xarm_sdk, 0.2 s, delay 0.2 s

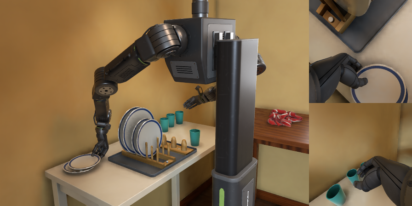R 421 -449 961, 67 46 -57, 57 -82 0, 18, tips 12 24 104, 18 55 105, 4 55 105, -11 55 102, -23 57 92. L 509 199 832, 8 77 -64, 7 63 77, 18, tips 13 -24 104, 18 -55 105, 3 -55 105, -10 -55 102, -23 -57 92. Base. Camera -537 994 1386, 62 -75 -23, -77 -64 -3
right.set_servo_cartesian([421.1, -449.0, 961.4, -179.9, -55.0, 34.5])
right.set_gripper_position(188)
right.move_thumb(12.4, 24.4, 104.3)
right.move_index(17.9, 54.6, 105.1)
right.move_middle(3.7, 55.0, 105.3)
right.move_ring(-10.5, 55.3, 102.1)
right.move_little(-23.3, 56.9, 91.8)
left.set_servo_cartesian([509.5, 198.6, 832.3, 129.5, -0.5, 173.9])
left.set_gripper_position(193)
left.move_thumb(12.7, -23.7, 104.5)
left.move_index(17.5, -54.7, 105.3)
left.move_middle(3.4, -54.6, 105.1)
left.move_ring(-10.2, -55.0, 102.3)
left.move_little(-23.2, -56.6, 91.7)
base.move(0.0, 0.0, 0.0)

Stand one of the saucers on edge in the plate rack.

right.set_servo_cartesian([421.0, -448.9, 961.4, -179.8, -55.0, 34.4])
right.set_gripper_position(190)
right.move_thumb(12.3, 24.4, 104.3)
right.move_middle(3.2, 54.1, 104.7)
right.move_little(-23.2, 56.9, 91.8)
left.set_servo_cartesian([510.2, 203.3, 830.8, 129.5, -0.4, 173.8])
left.set_gripper_position(196)
left.move_thumb(12.8, -22.9, 104.1)
left.move_index(17.5, -55.1, 105.4)
left.move_middle(3.3, -54.3, 104.9)
left.move_ring(-10.1, -54.4, 101.4)
left.move_little(-23.1, -56.3, 91.7)
base.move(-0.2, 0.2, 0.0)
